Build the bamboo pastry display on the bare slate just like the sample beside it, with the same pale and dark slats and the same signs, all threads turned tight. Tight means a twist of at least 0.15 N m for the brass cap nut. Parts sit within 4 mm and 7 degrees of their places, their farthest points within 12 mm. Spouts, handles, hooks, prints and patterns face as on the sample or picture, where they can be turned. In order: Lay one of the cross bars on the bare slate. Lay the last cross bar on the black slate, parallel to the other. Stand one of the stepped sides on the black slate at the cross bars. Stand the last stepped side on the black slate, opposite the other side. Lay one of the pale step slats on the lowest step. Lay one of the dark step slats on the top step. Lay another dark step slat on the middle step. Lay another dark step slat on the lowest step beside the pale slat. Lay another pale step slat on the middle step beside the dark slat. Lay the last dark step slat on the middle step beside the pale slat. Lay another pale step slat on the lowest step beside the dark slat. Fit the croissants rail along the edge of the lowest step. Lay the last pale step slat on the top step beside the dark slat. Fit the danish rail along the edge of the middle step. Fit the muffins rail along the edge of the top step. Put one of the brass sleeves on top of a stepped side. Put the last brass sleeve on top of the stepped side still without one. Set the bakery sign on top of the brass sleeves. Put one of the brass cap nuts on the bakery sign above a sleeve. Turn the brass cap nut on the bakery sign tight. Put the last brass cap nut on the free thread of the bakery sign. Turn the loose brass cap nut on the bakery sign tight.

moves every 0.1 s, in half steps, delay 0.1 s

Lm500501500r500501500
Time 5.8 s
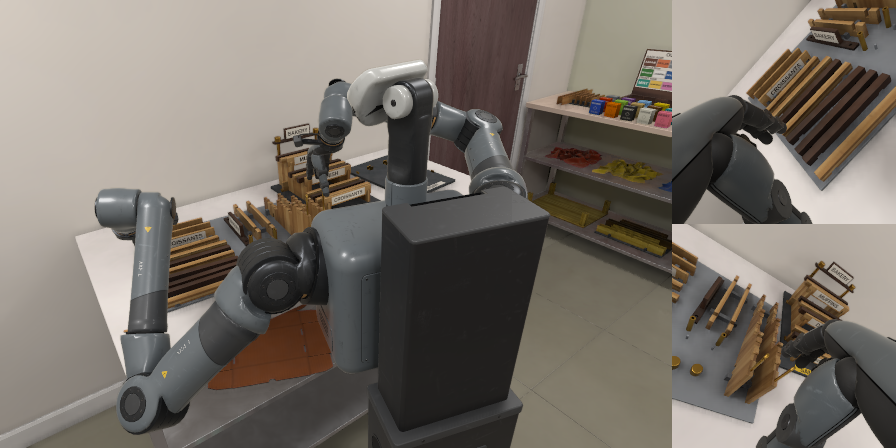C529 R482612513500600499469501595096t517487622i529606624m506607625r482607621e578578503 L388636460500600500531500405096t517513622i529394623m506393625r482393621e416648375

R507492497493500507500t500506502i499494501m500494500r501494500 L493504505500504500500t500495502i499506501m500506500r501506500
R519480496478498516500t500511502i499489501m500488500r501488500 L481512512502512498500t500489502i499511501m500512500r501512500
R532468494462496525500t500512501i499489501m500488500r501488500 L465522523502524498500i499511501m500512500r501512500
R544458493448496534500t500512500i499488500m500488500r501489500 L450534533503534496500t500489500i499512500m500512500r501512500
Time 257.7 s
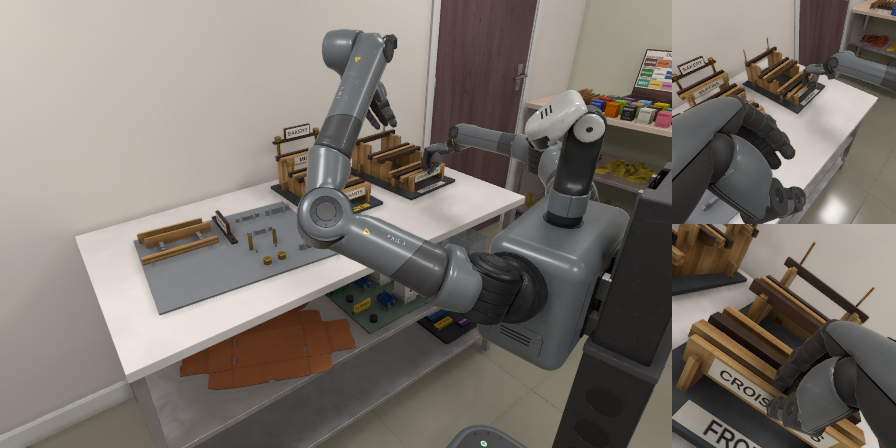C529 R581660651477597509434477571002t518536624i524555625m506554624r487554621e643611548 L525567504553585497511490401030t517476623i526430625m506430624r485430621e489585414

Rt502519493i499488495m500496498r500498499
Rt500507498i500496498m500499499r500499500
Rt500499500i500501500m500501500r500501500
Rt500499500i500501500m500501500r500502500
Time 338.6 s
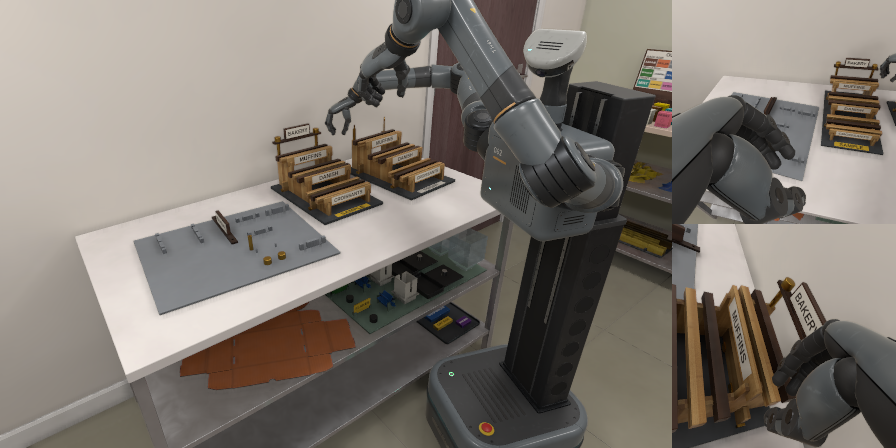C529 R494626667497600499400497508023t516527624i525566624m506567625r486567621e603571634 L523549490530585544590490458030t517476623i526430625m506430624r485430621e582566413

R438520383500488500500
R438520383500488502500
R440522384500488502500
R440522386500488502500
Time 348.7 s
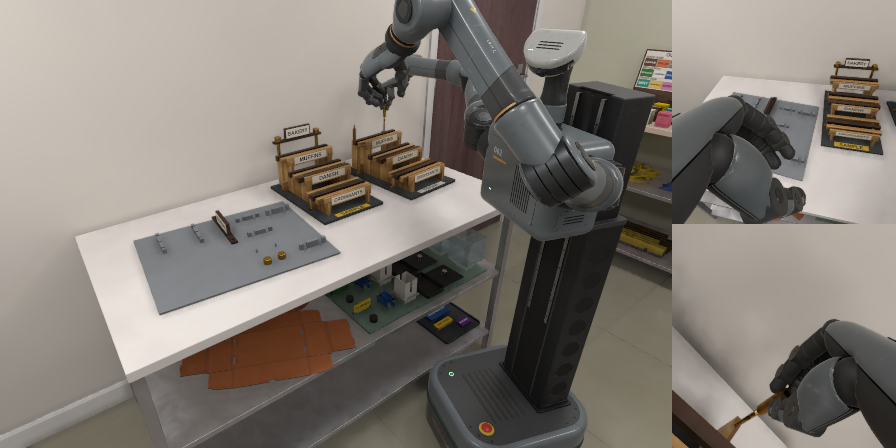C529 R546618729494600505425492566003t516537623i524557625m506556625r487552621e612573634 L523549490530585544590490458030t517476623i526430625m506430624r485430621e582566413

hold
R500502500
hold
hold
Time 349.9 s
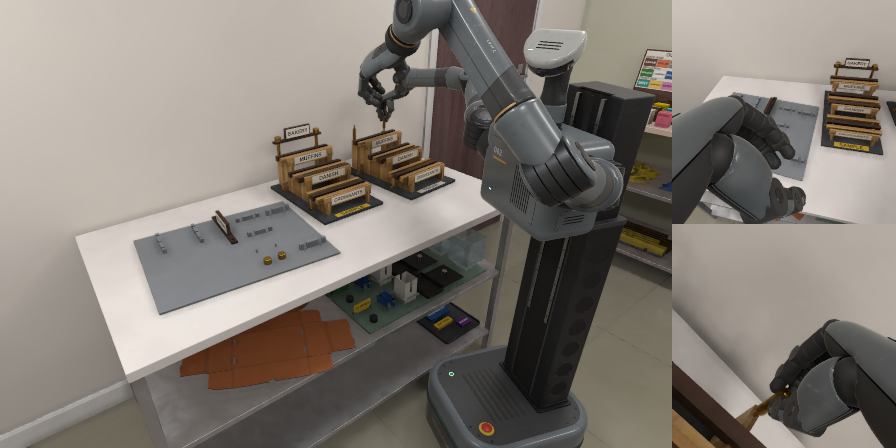C529 R546632729494600505425492566003t516537623i524557625m506556625r487552621e612575635 L523549490530585544590490458030t517476623i526430625m506430624r485430621e582566413

hold
hold
hold
Rt500505499
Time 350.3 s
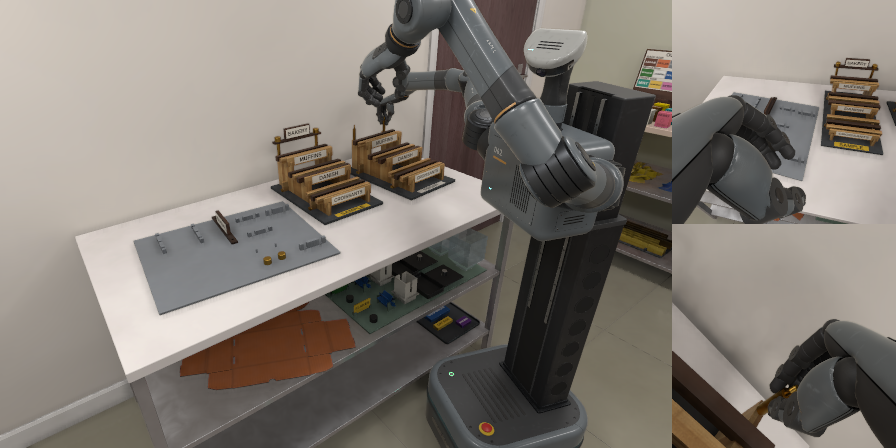C529 R546635729494600505425492566003t516537623i524557625m506556625r487552621e612576635 L523549490530585544590490458030t517476623i526430625m506430624r485430621e582566413

Rt500502500i500499500m500499500
Rt500499500i500501500m500501500r500501500
Rt500499500i500502500m500502500r500502500
R500502500t500498500i500502500m500502500r500503500
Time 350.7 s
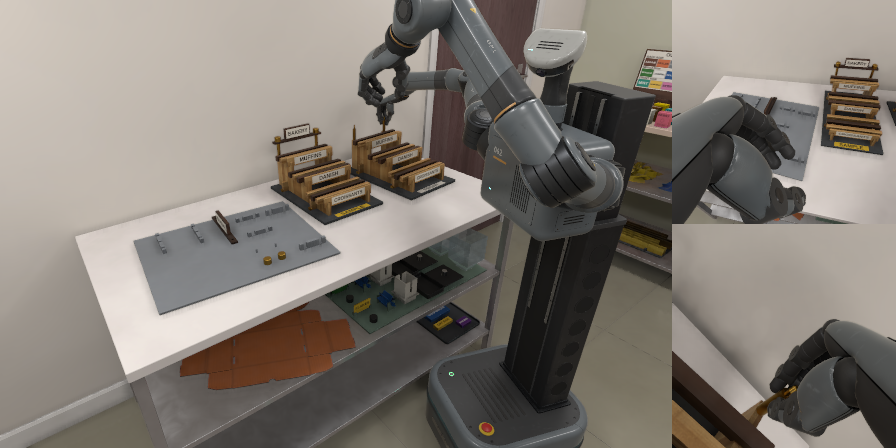C529 R546635729494600505425492566005t516536624i525558625m506557625r487552621e612576635 L523549490530585544590490458030t517476623i526430625m506430624r485430621e582566413

Rt500498500i500503500m500503500r500503500
Rt500494500i501505500m500507500r499507500
Rt501494500i501506500m500508500r499508499
Rm500506500r499509500
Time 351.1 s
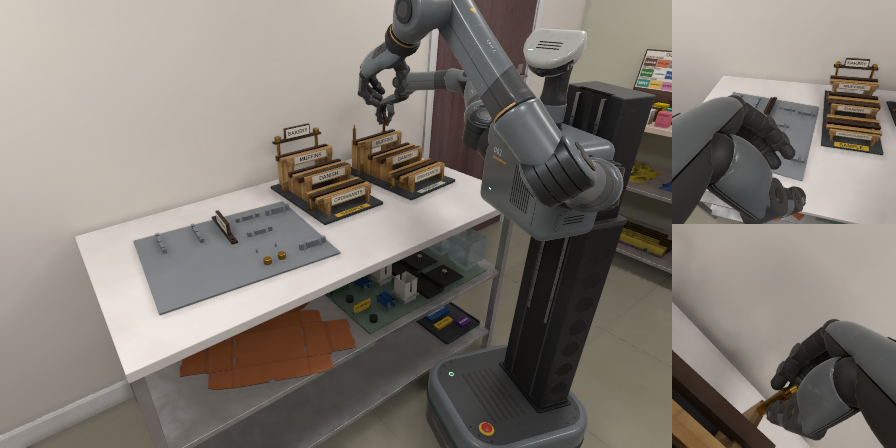C529 R546635729494600505425492566014t516532624i525563625m506562625r486557621e612576635 L523549490530585544590490458030t517476623i526430625m506430624r485430621e582566413

Ri500502500r499507500
Rt500499500
Rt500499500
R500496500
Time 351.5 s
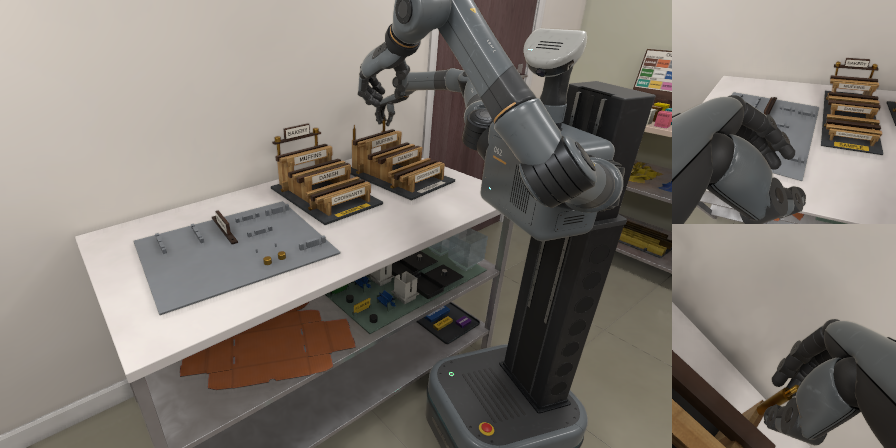C529 R546635729494600505425492566021t517529624i525566625m506566625r486566621e612576635 L523549490530585544590490458030t517476623i526430625m506430624r485430621e582566413

R500480500
R500460498500502500500
R501440486500516500500
R498430469500532500500
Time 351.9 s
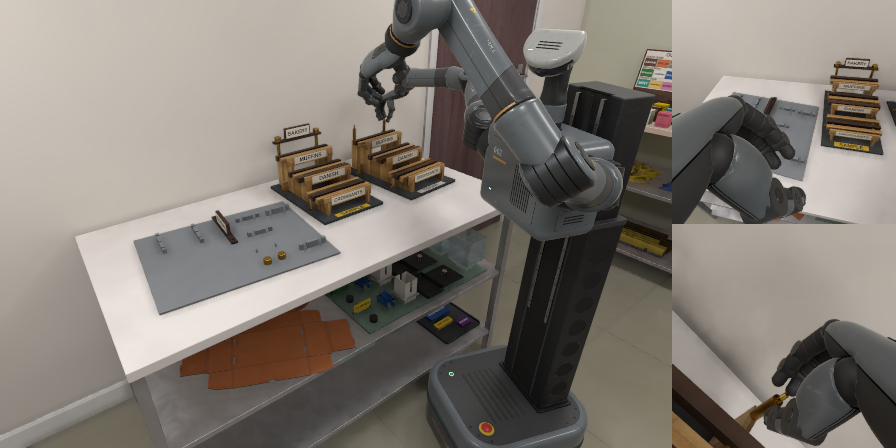C529 R546631729494600505425492566021t517528624i525566625m506566625r486566621e612575635 L523549490530585544590490458030t517476623i526430625m506430624r485430621e582566413

R495444454500548502500
R491468443497558504500e515428458
R488488438497564504500e500434459
R489502436497570504500
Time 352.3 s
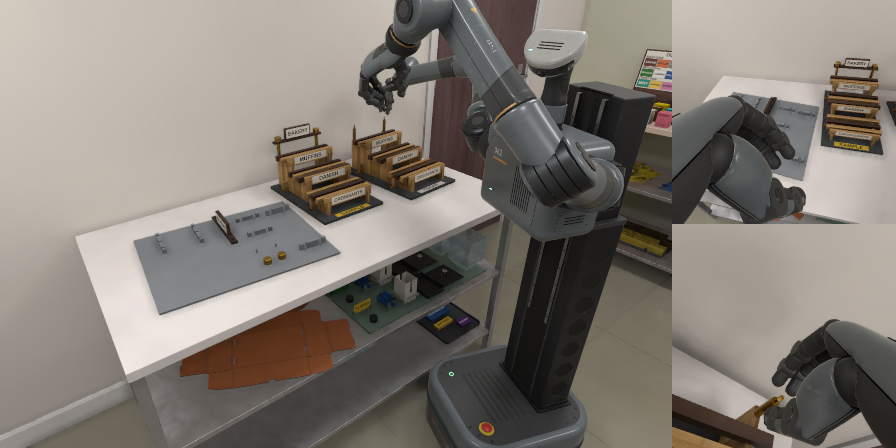C529 R546619721496600506451492587021t517528624i525566625m506566625r486566621e617561627 L523549490530585544590490458030t517476623i526430625m506430624r485430621e582566413

R491510435497574504500
R493512433497580504500
R494514429499584504500
R494516429499586504500
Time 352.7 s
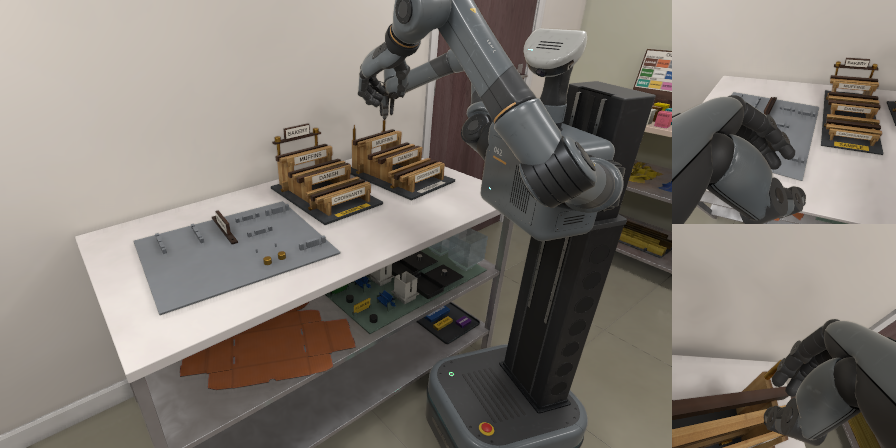C529 R545620705499600508512492599021t517528624i525566625m506566625r486566621e613551621 L523549490530585544590490458030t517476623i526430625m506430624r485430621e582566413

R496516432497584504500
R496518432495582503500
R496516438498576502500
R497512453498558502500
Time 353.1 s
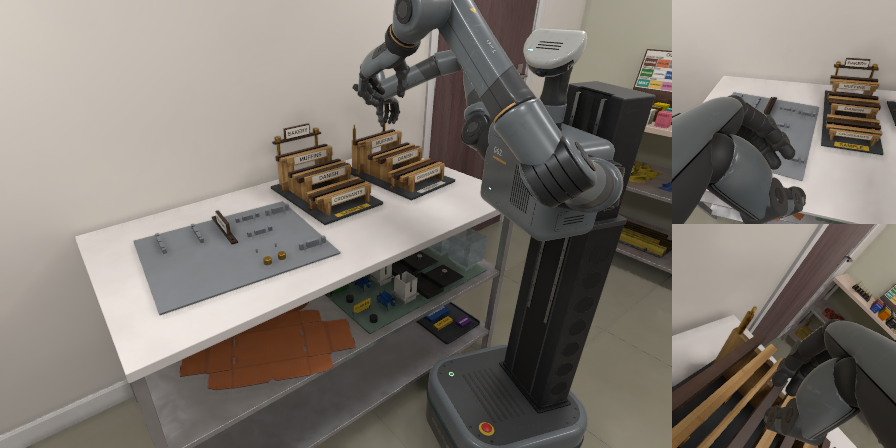C529 R544623690502600508566492575021t517528624i525566625m506566625r486566621e604552623 L523549490530585544590490458030t517476623i526430625m506430624r485430621e582566413

R498508469498538502500
R499504485496520501500
hold
hold
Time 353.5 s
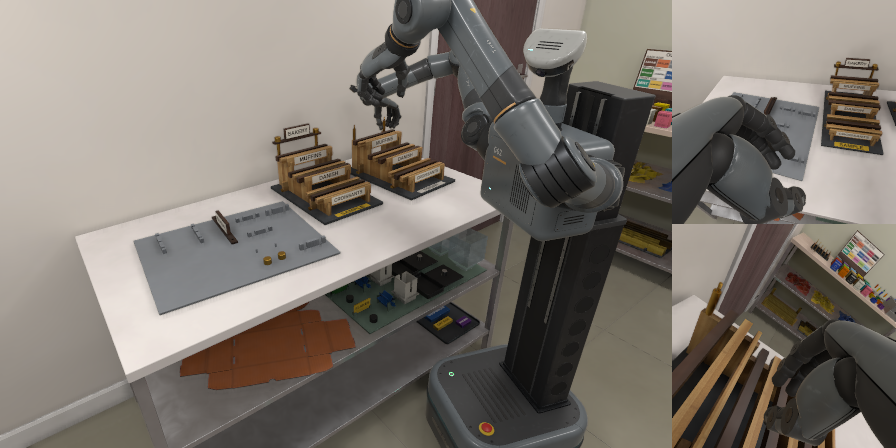C529 R543625684504600507582493556021t517528624i525566625m506566625r486566621e599556626 L523549490530585544590490458030t517476623i526430625m506430624r485430621e582566413

hold
B505500506
B518500520
R496500497 B533501540
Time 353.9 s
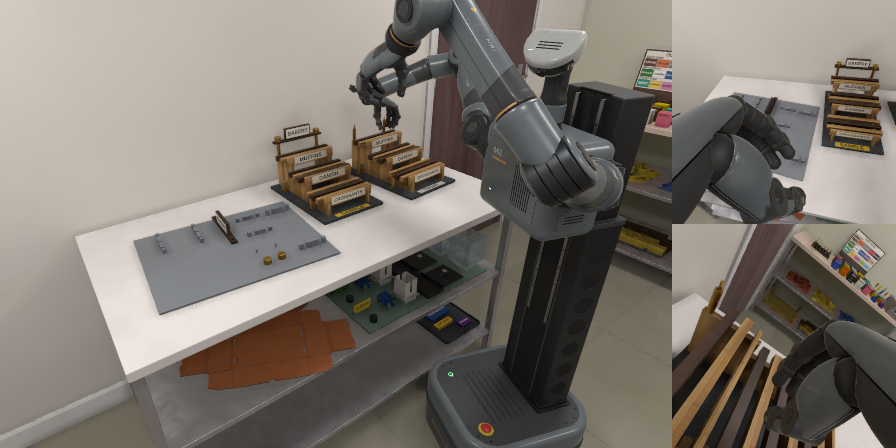C529 R543625684504600506582493557021t517528624i525566625m506566625r486566621e598556626 L523549490529585544590490458030t517476623i526430625m506430624r485430621e582566412

R486500491 L486506491 B545502556
B553503565
R493498493502500498500 L494504489 B556504565
B551503560
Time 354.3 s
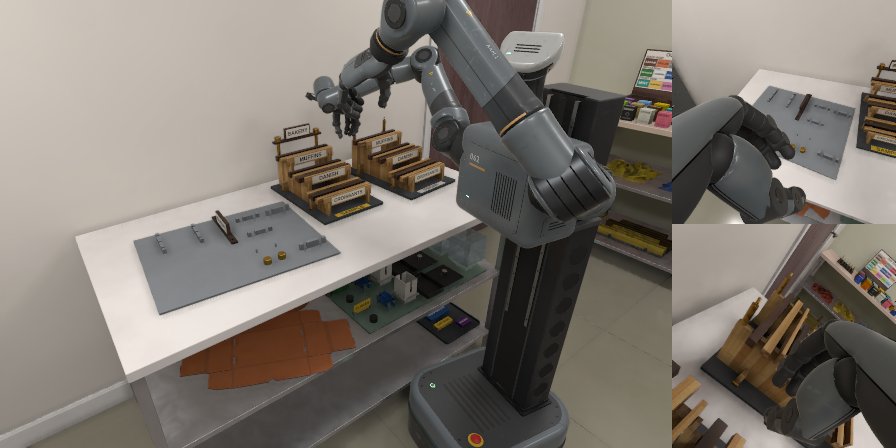C529 R495625658503600507571493570021t517528624i525566625m506566625r486566621e566556613 L509549463522585548596490475030t517476623i526430625m506430624r485430621e581566400

B543502549
B531501534
R507498507 B516501517
R507500507 L504496509 B509501508
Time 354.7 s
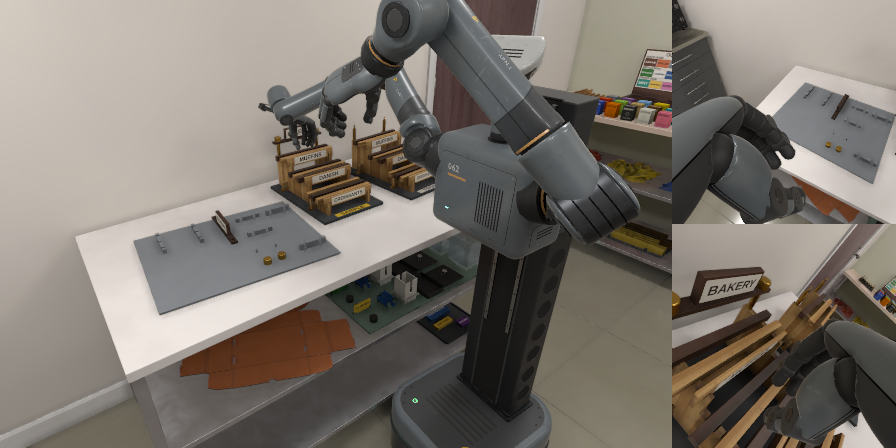C529 R461625631502600508561492579022t517528624i525566625m506566625r486566621e534556595 L502549440515585551599490488030t517476623i526430625m506430624r485430621e583566386

R510498510 B517501513
B532501527
R490500488 B546502539
B554503545
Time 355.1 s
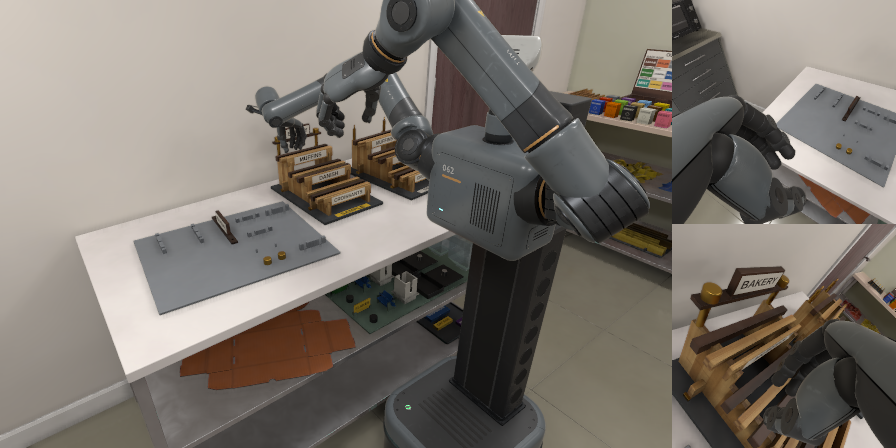C529 R449624621501600507557494582022t517528624i525566625m506566625r486566621e524556587 L500547433511585551599491493030t517476623i526430625m506430624r485430621e581566381

L493506484 B556503545
B552502540
L511494508 B541502531
B528501521
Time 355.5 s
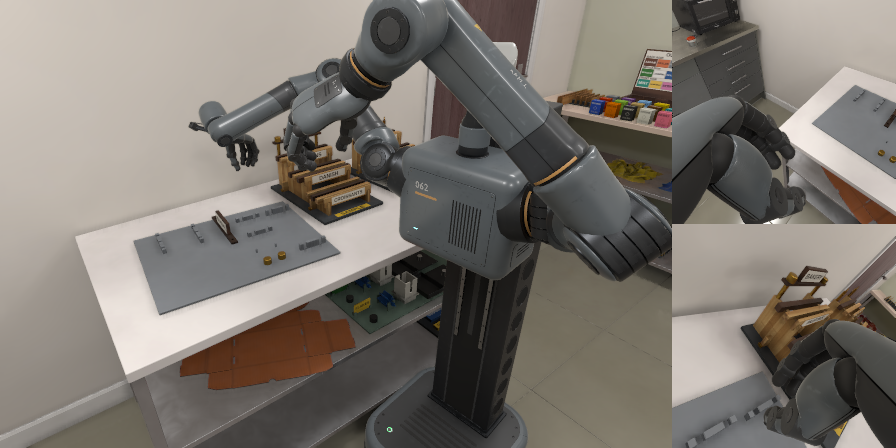C529 R414625583501600508545492589022t517528624i525566625m506566625r486566621e494556562 L490549402505585553599490507030t517476623i526430625m506430624r485430621e580566366

R505500507 L504496509 B513501509
R504500509
L506496511
hold
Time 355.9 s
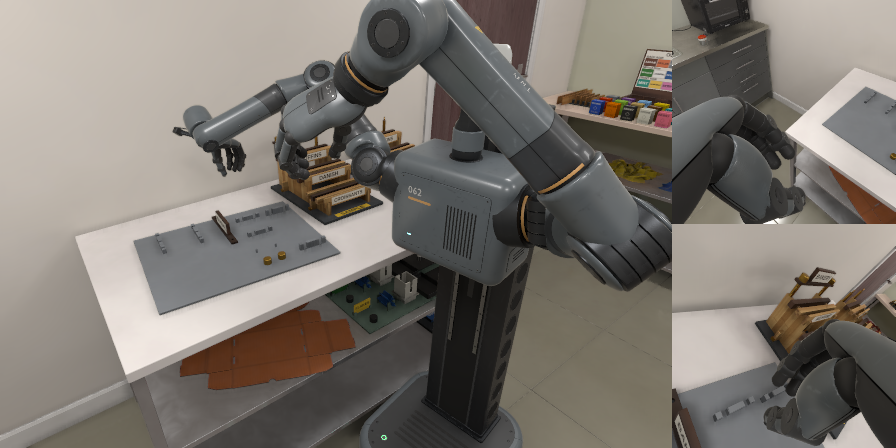C529 R409625576500600508543493590022t517528624i525566625m506566625r486566621e486556554 L488549398504585553599490509030t517476623i526430625m506430624r485430621e578566361

hold
hold
R499500496
hold
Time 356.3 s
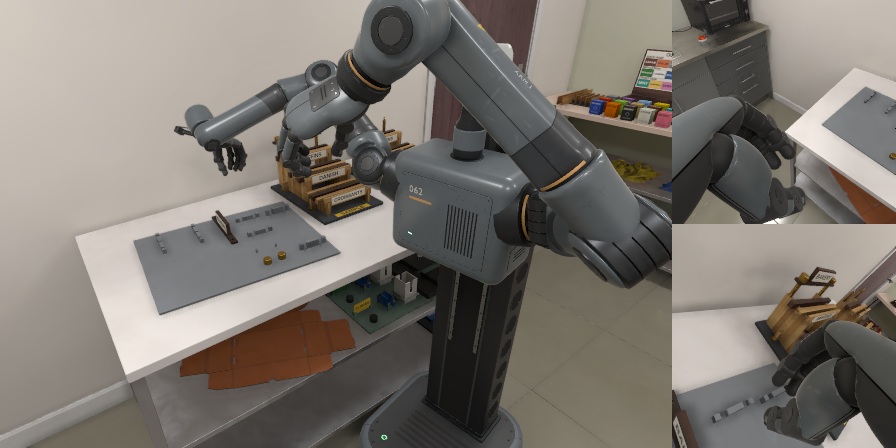C529 R409625576500600508543493590022t517528624i525566625m506566625r486566621e487556554 L489549397504585553599490509030t517476623i526430625m506430624r485430621e579566361

hold
hold
R491524496500514500500 B500500500
R481552492500530500500
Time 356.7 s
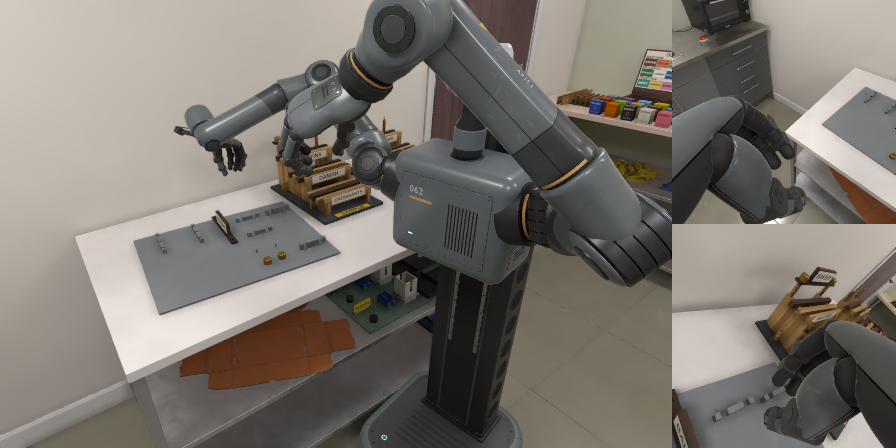C529 R409625576500600508543493590022t517528624i525566625m506566625r486566621e486556554 L489549398503585553599490509030t517476623i526430625m506430624r485430621e579566361

R467588489500548502500
R460610488500560502500
R464612488500560500500
R473596490500548500500
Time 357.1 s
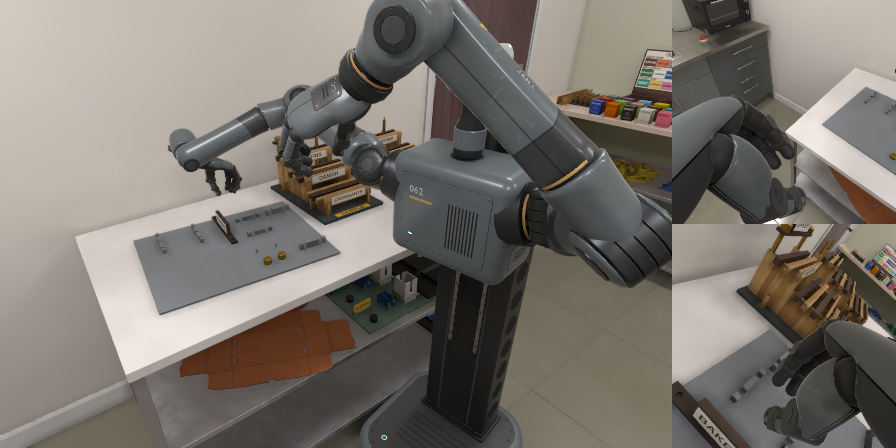C529 R402644573503600508573493568022t517528624i525566625m506566625r486566621e471571552 L489549398503585553599490509030t517476623i526430625m506430624r485430621e579566361

R483570492500532502500
R491546496500518502500
R496522499500508502500
hold
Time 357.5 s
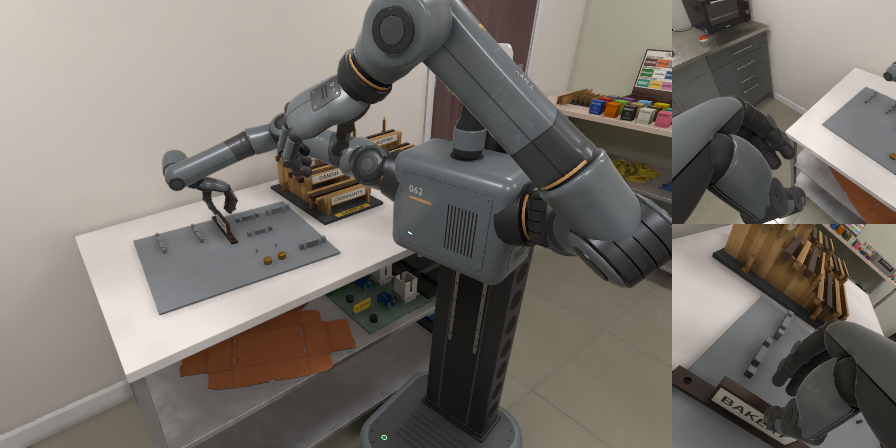C529 R398657572504600507586493551022t517528624i525566625m506566625r486566621e461588548 L489549398503585553599490509030t517476623i526430625m506430624r485430621e579566361

hold
hold
R500510498
R500522498
R500528500
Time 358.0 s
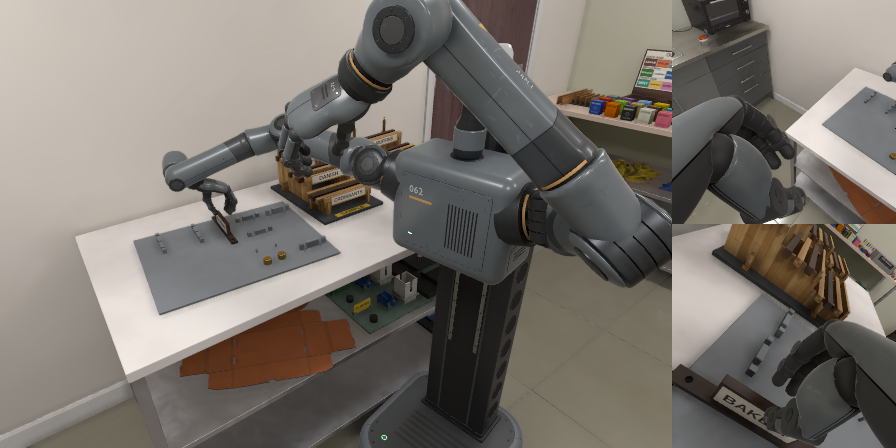C529 R398658572504600507586493550022t517528624i525566625m506566625r486566621e461589547 L489549398503585553599490509030t517476623i526430625m506430624r485430621e579566361

R500526502
R500524500
R500522500
R500512500
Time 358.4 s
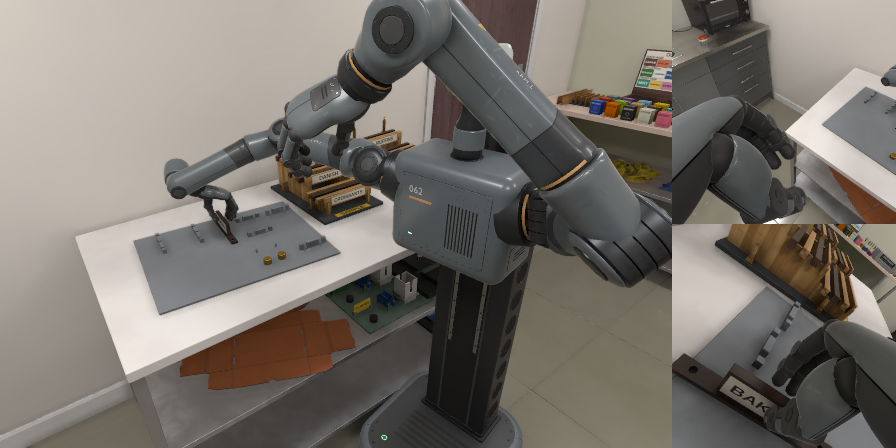C529 R398665572504600507586493551022t517528624i525566625m506566625r486566621e460592547 L489549398503585553599490509030t517476623i526430625m506430624r485430621e579566361

hold
hold
Rt500506500i500495500m500494500r500495500
hold
Ri499495500m500494500
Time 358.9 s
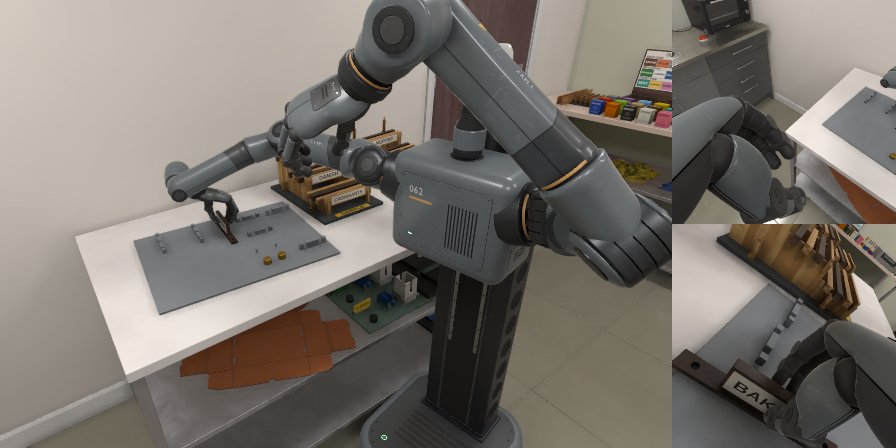C529 R398666572504600507586493551020t517529624i525565625m506565625r486565621e459592547 L489549398503585553599490509030t517476623i526430625m506430624r485430621e579566361

Rt500505500i499494500m500494500r500495500
Rt500505500m500494500r500495500
Rt500500499m500499500r500495500
Rt501510497i500495498m500497498r501494500
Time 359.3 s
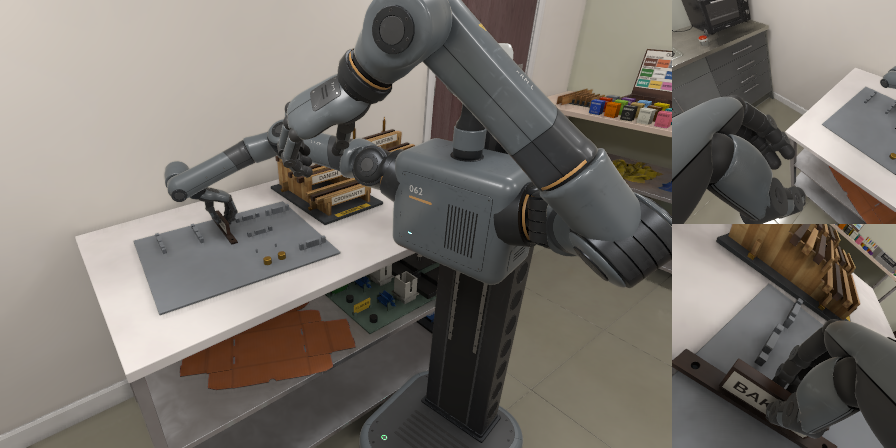C529 R398666572504600507586493551009t517533624i525559625m506558626r486559621e459592547 L489549398503585553599490509030t517476623i526430625m506430624r485430621e579566361

Rt502521492i499490495m500495496r500498499
Rt503528488i499487494m500493496r500497499
Rt503527489r500496499
Ri499485494m500493497r500497499
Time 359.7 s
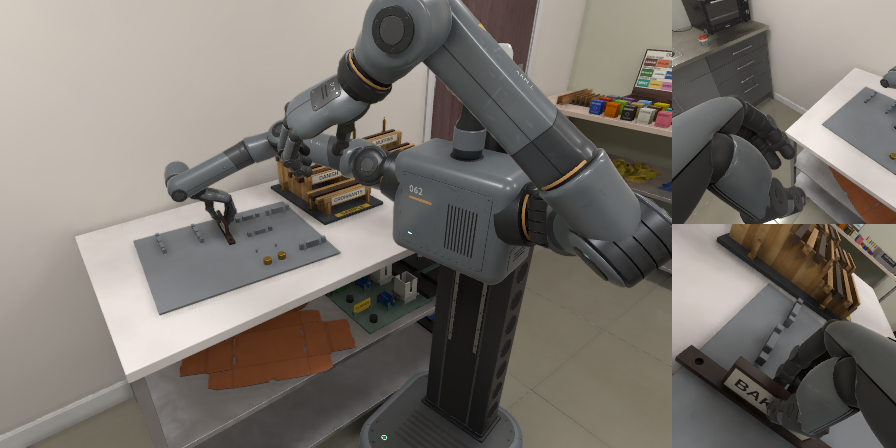C529 R398666572504600507586493551007t517535624i524558624m506557624r487556621e459592547 L489549398503585553599490509030t517476623i526430625m506430624r485430621e579566361

Rt503525490r500496498
R500500500
hold
hold
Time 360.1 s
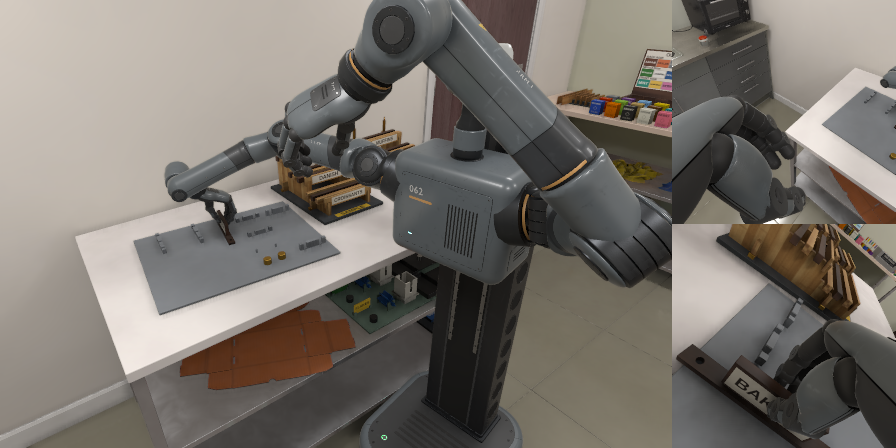C529 R398666572504600507586493551006t517535623i525558624m506557624r487556621e459593546 L489549398503585553599490509030t517476623i526430625m506430624r485430621e579566361

R498474502500492500500
R493446503500480500500
R486414509500456500500
R476394516502432500500
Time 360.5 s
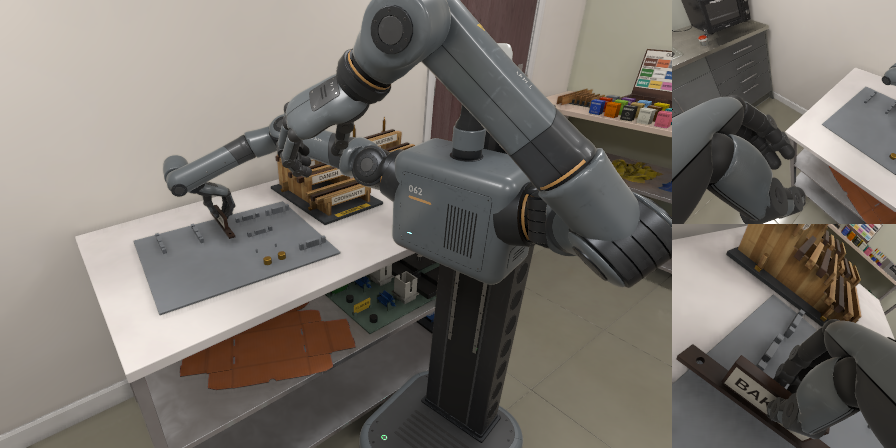C529 R397661572503600507582493556006t517535623i525558624m506557624r487556621e461589548 L489549398504585553599490509030t517476623i526430625m506430624r485430621e579566361

R474386519502420502500
R474390517500416502500
R472394519500416500500
R472398519502416500500e563430511
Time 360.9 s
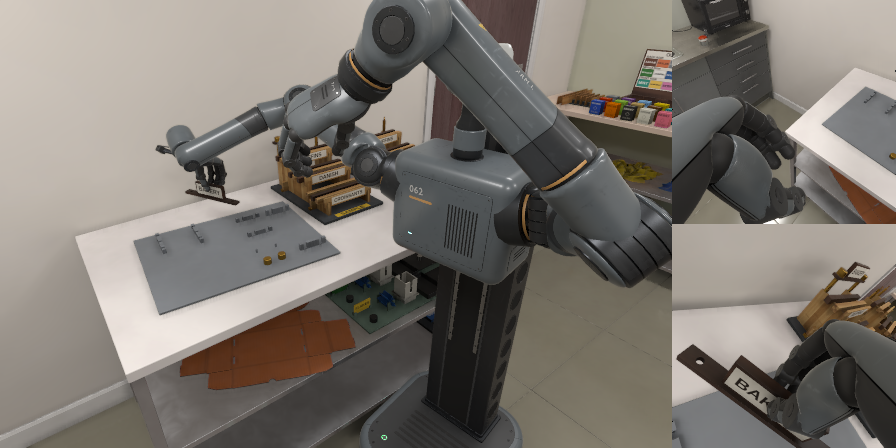C529 R391636577498600507533494594006t517535623i525558624m506557624r487556621e471571552 L489549398503585553599490509030t517476623i526430625m506430624r485430621e579566361

R472398519500416500500
R474400519500418500500
R473400521500420500500
R476408519500426500500
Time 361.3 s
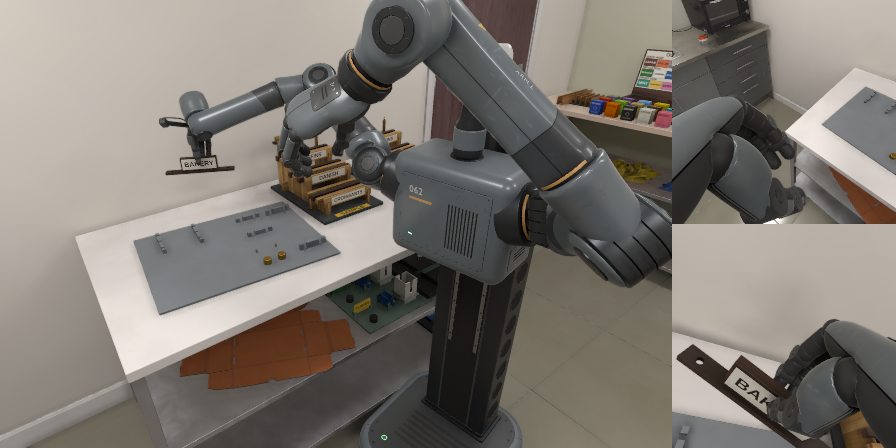C529 R385617580495600504480495598006t517535623i525558624m506557624r487556621e484558554 L489549398504585553599490509030t517476623i526430625m506430624r485430621e579566361

R480428516500442502500
R487452514500460502500
R493476507500480500500
hold
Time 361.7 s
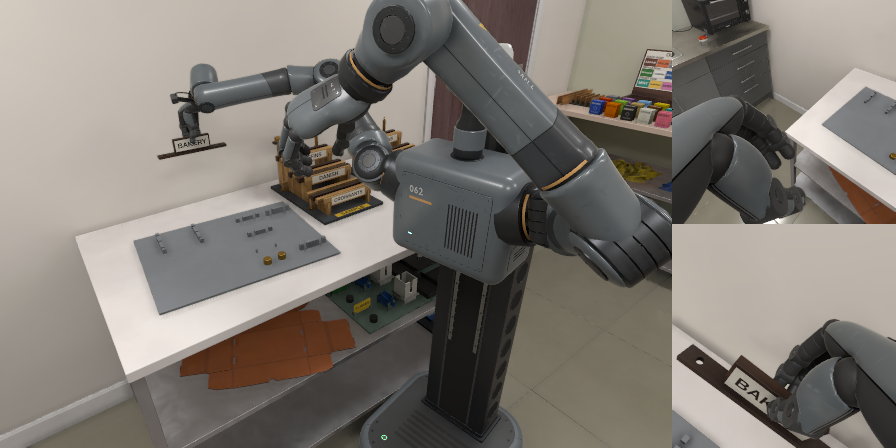C529 R381601584493600500438495578006t517535623i525558624m506557624r487556621e491555556 L489549398503585553599490509030t517476623i526430625m506430624r485430621e579566361

hold
hold
hold
hold
B498500498
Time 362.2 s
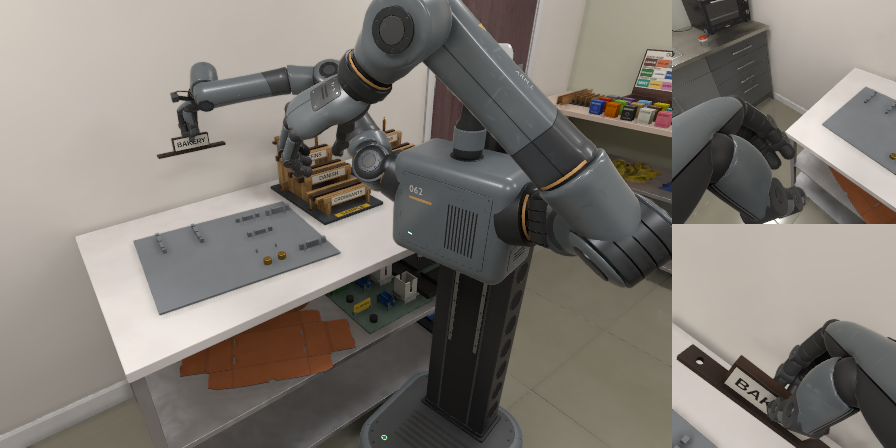C529 R380601584493600500438495578006t517535623i525558624m506557624r487556621e491556556 L489549398503585553599490509030t517476623i526430625m506430624r485430621e579566361

B490500492
B480500483
B469501474
R510498512 L508494512 B459501466
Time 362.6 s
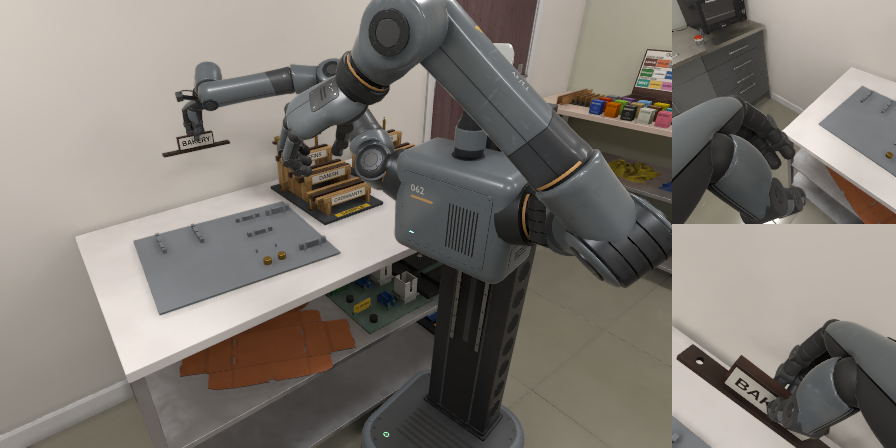C529 R383601588493600501439495579006t517535623i525558624m506557624r487556621e496556561 L489549400504585553599490508030t517476623i526430625m506430624r485430621e579566363

B451502461
B444502456
R504496501 B439503451
L504498501 B435503448
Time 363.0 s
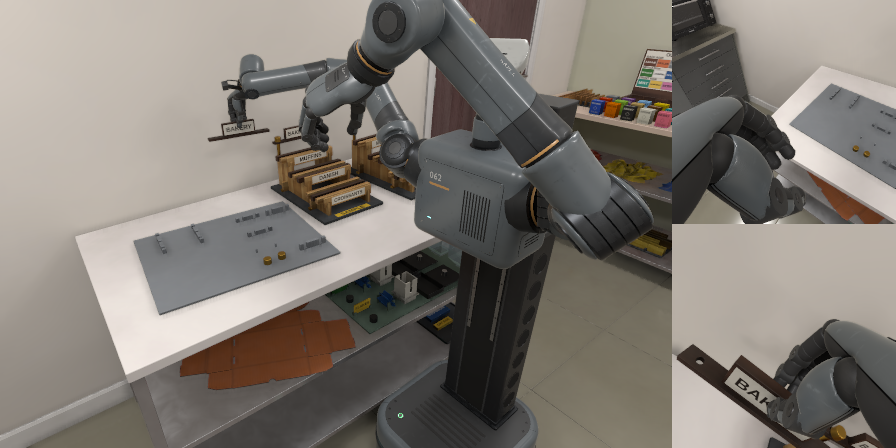C529 R415601626493600501449496586006t517535623i525558624m506557624r487556621e521556583 L496549427511585552599490495030t517476623i526430625m506430624r485430621e580566377

B432503445
L505498503 B432503445
B434503445
Rm500494498 B437503447
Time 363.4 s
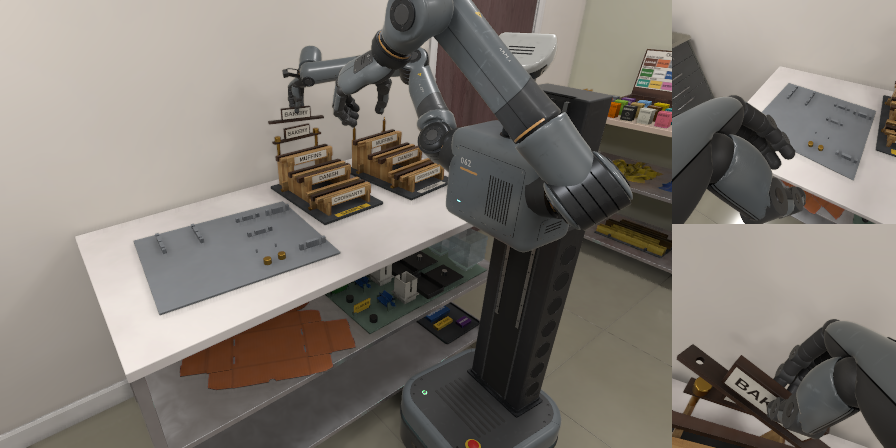C529 R463601669493600502464496593006t517535623i525558624m506557624r487556621e560556609 L511548459519585549597490479030t517476623i526430625m506430624r485430621e585566396

B442503453
B448502459
B456502466
B466501472
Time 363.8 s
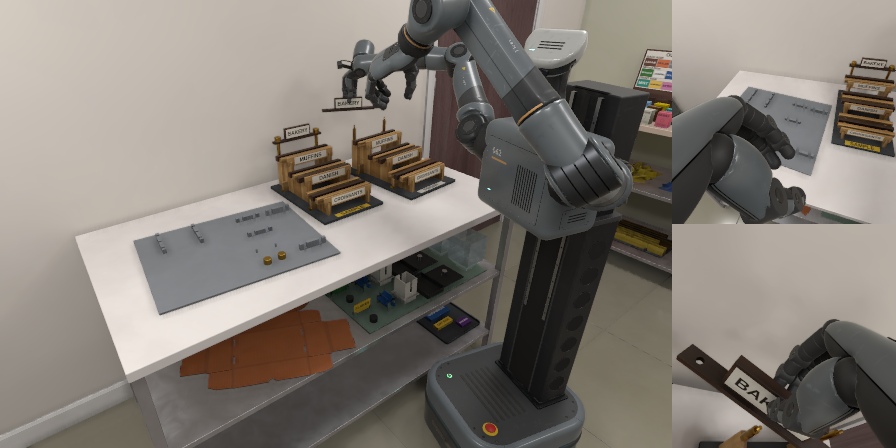C529 R512601700494600503478496597006t517535623i525558624m506557625r487556621e599556626 L528549485526585546593490465030t517476623i526430625m506430624r485430621e592566412

R493500494 B475501480
L493504494 B485501489
R491500494
hold
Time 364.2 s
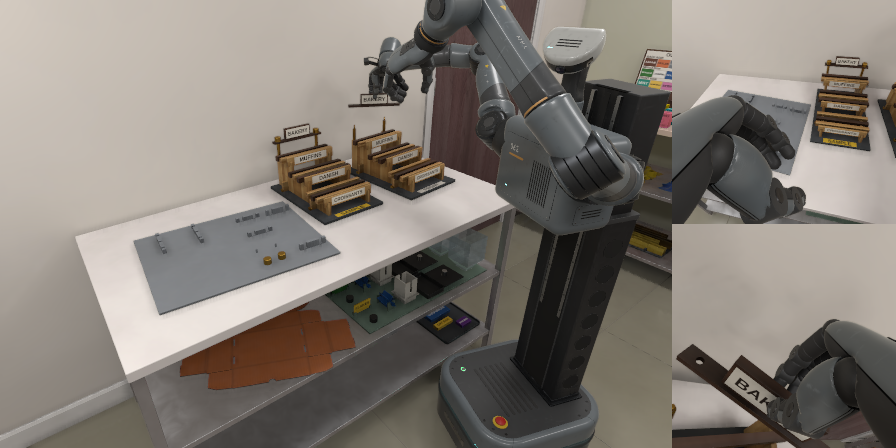C529 R535601711494600503484496599006t517535623i525558624m506557625r487556621e617556632 L537548496529585544591490459030t517476623i526430625m506430624r485430621e596566418

L495502495
L498500498
hold
hold
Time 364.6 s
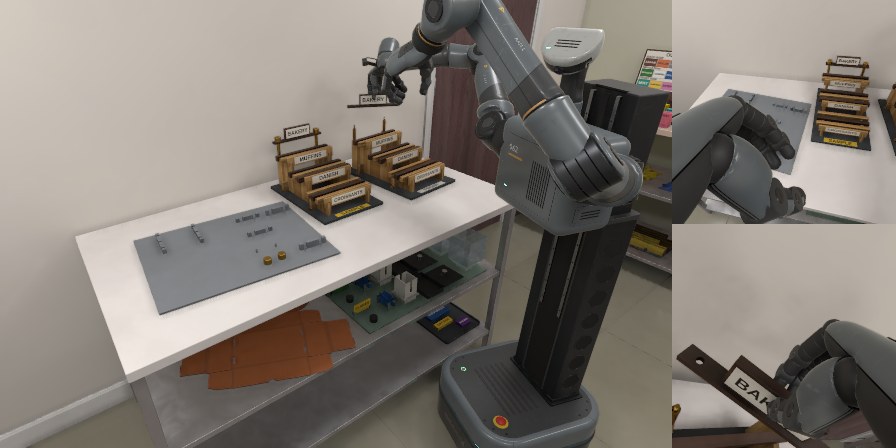C529 R533601710494600504484495599006t517535623i525558624m506557625r487556621e616556632 L536549494529585544591490459030t517476623i526430625m506430624r485430621e596566418

hold
hold
hold
hold
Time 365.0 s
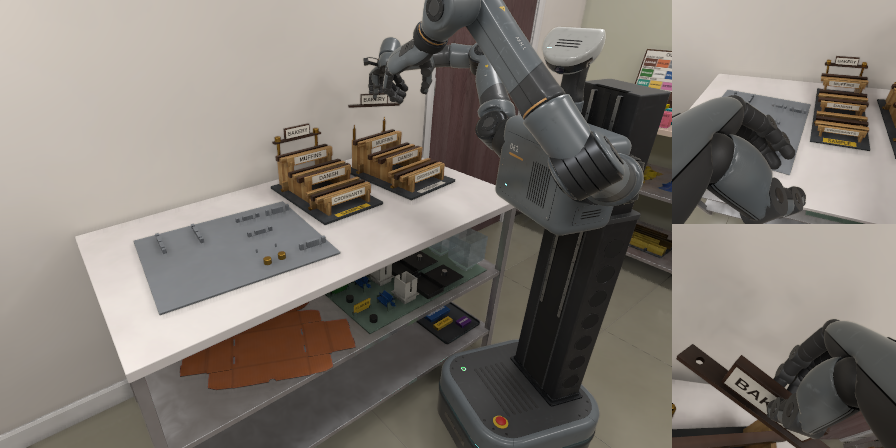C529 R534601710494600504485495599006t517535623i525558624m506557625r487556621e617556632 L536549495529585544591490459030t517476623i526430625m506430624r485430621e596566418

R496512507500480500500 B500500500
R491528514500458500500
R487546522498440500500
R485554525498432500500
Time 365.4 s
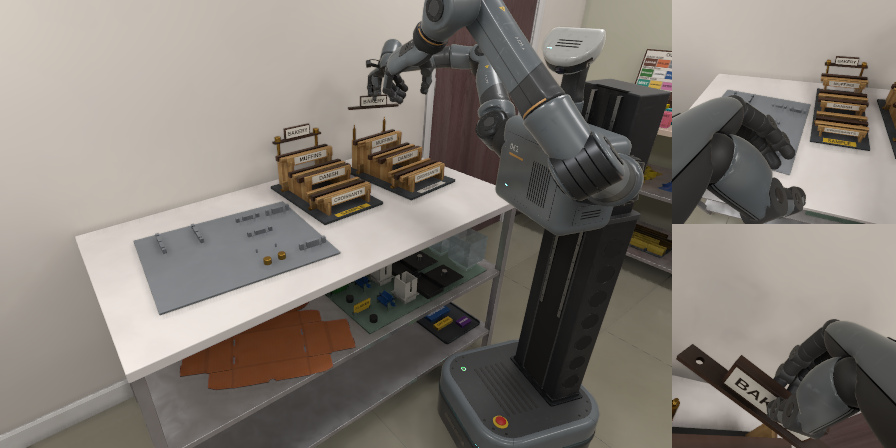C529 R533604712494600503470496595006t517535623i525558624m506557625r487556621e617557633 L536549495529585544591490459030t517476623i526430625m506430624r485430621e596566418

R487550522500446500500
R491540513502466500500
R497522505502484500500
hold
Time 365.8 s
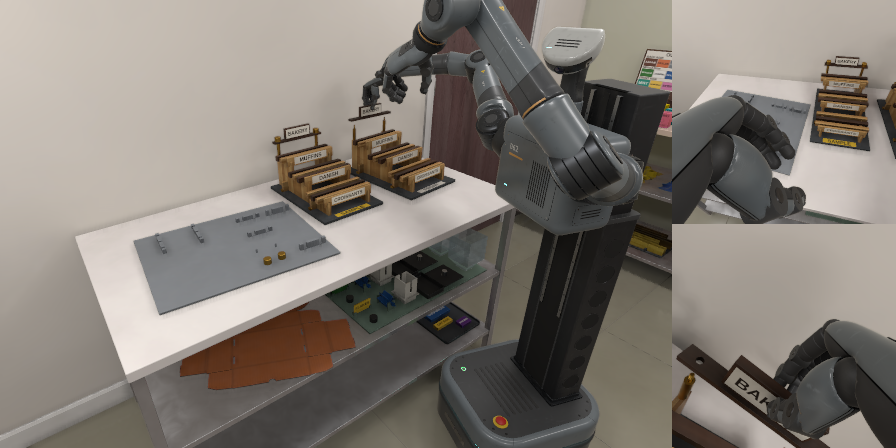C529 R530615716493600499435497576006t517535623i525558624m506557625r487556621e616563637 L536549495529585544591490459030t517476623i526430625m506430624r485430621e596566418

hold
hold
hold
R500504500500498500500
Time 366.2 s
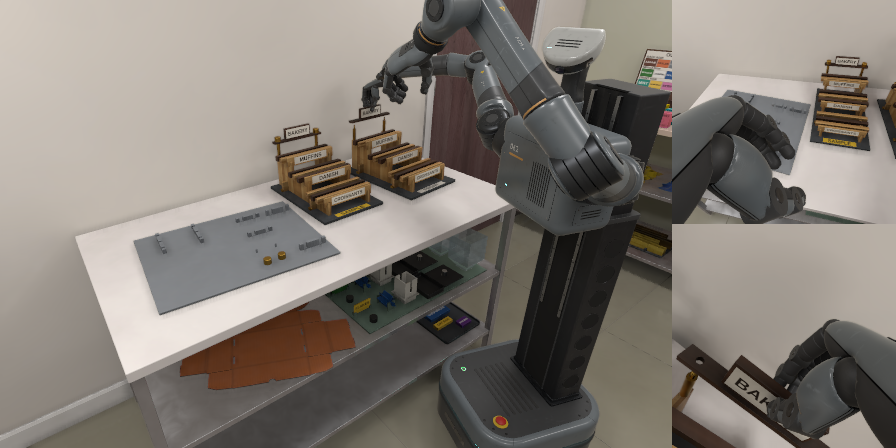C529 R530615716493600499434496575006t517535623i525558624m506557625r487556621e616564637 L536549495529585544591490459030t517476623i526430625m506430624r485430621e596566418

R500508500500494498500
R500510500500494498500
R500512500498496500500
R502512500
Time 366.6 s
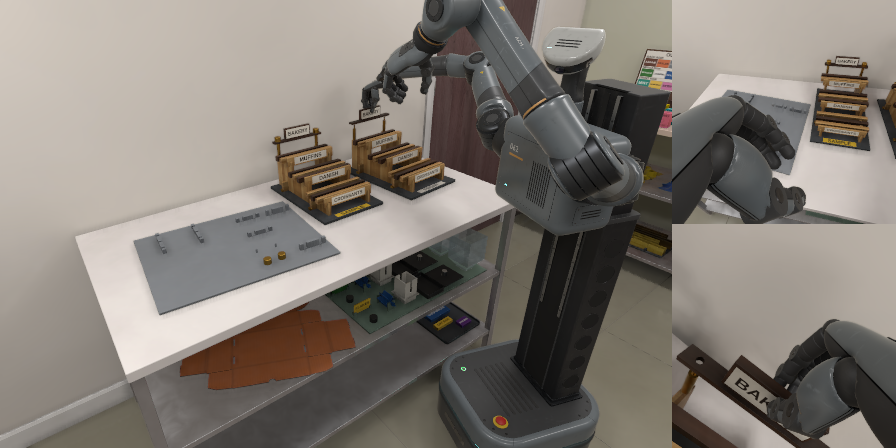C529 R530617716494600499432496573006t517535623i525558624m506557625r487556621e615564637 L536549495529585544591490459030t517476623i526430625m506430624r485430621e596566418

R502510500500500500500
R500510498
R500510498
R500510500
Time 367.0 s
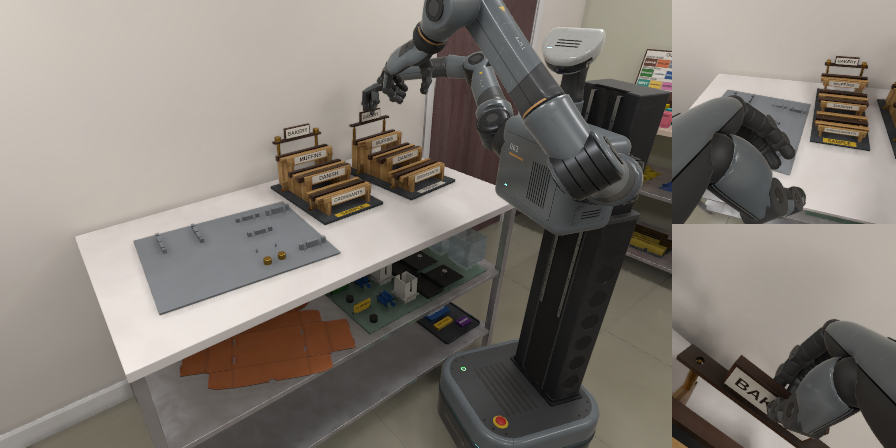C529 R530620716494600498431497573006t517535623i525558624m506557625r487556621e615565638 L536549495529585544591490459030t517476623i526430625m506430624r485430621e596566418

R500510500
R500512500
R500508500
hold
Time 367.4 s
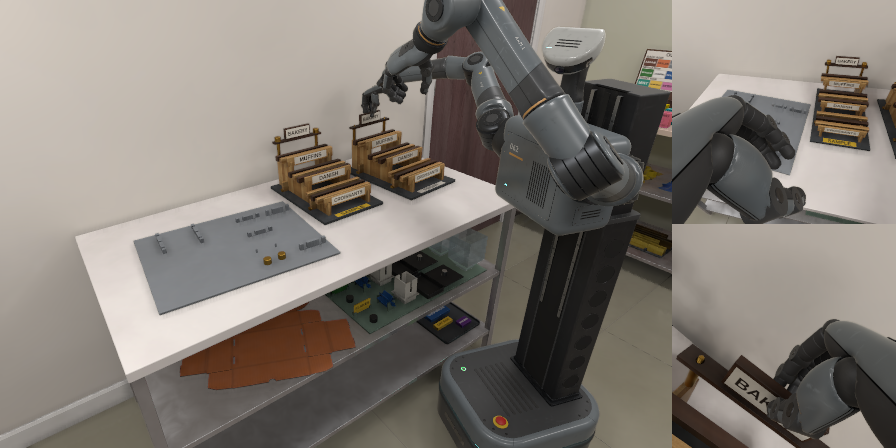C529 R530622716494600498431497573006t517535623i525558624m506557625r487556621e615565638 L536549495529585544591490459030t517476623i526430625m506430624r485430621e596566418

R500500500
R500500500
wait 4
Rt501515495i499491497m500497499r500498499
Rt500503500i500498500m500499500r500499500
Rt500499500i500501500m500501500r500501500
Rt500499500i500501500m500502500r500502500
Rt500499499i500502499m500502499r500503500
